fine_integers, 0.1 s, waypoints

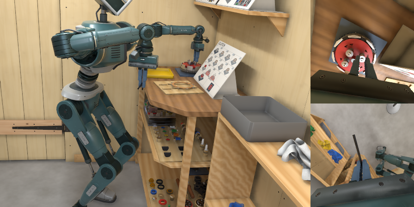R 382 -356 1027, 0 0 -100, -99 -13 0, 4. L 434 643 946, 0 0 -100, 60 -80 0, 16. Base. Camera 758 -1472 1388, -25 90 -35, 95 30 7
38165,-35607,102675,23603,-20681,24,395,43433,64346,94631,29769,9914,62,1572,0,0,0

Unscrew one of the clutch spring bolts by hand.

38175,-35659,102660,23602,-20681,25,46,43390,64387,94575,29942,9382,56,1572,21,-9,-4
